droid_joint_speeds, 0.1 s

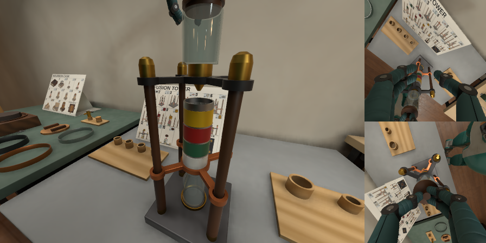R joints 131 3 -70 51 -66 102 75, 342 210 1178, 0 -2 -100, -100 -10 0, 5, tips 0 -12 145, 12 11 146, -12 10 146. L joints 118 80 -85 85 -67 106 8, 451 348 1203, 0 1 -100, 91 -41 -1, 34, tips 0 26 146, 12 -25 147, -12 -25 146. Torso joints 484. Base. Head 47 23. Camera 171 68 1076, 62 68 -39, 74 -68 0

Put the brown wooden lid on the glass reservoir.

[-0.04, 0.01, -0.02, 0.08, -0.01, -0.05, 0.04, 1.00, 0.000, 0.000, 0.000, 0.000, 0.000, 0.000, 0.000, 0.000, 0.000, 0.00, 0.00, 0.00, 0.00, 0.00, 0.00, 0.00, 0.74, 0.000, 0.000, 0.000, 0.000, 0.000, 0.000, 0.000, 0.000, 0.000, 0.000, 0.000, 0.000, 0.00, 0.00, 0.00]
